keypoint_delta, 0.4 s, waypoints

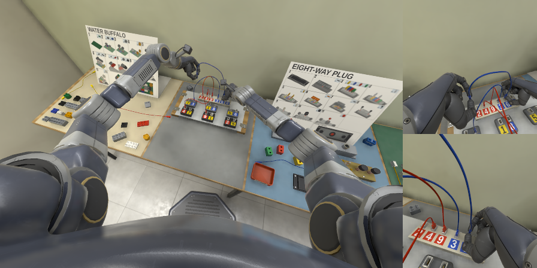R 129 603 594, -41 88 24, 37 -8 93, 1, tips 20 34 107, 20 54 108, 7 45 63, -10 43 56, -22 42 51. L -20 477 607, 48 87 -8, -24 4 -97, 0, tips 18 -35 106, 21 -55 108, 7 -45 62, -10 -43 56, -22 -42 51. Base. Camera 664, 0 87 49, 100 0 0

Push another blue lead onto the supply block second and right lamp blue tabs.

R500501500502499504498500496t501507497i501492495m500499500r500500500l500500500 L501499499500500501500499501t501492497i500508495m500500500r500500500l500500501 B500500500
